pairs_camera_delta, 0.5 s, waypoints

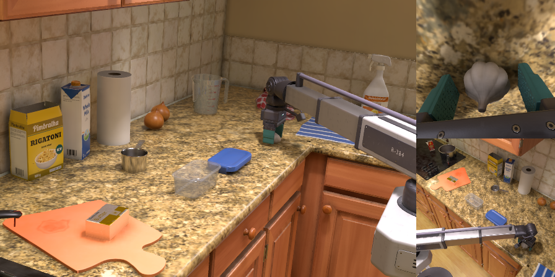R 228 -6 2083, -7 95 31, -43 25 -87, 80. Base. Camera 649, 7 -95 -31

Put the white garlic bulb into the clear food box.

position x=-1 y=+0 z=+0 rotation rx=+0.2 ry=+0.1 rz=+0.2 grip=-8 | base forward=+0 left=-1 turn_left=+0.0
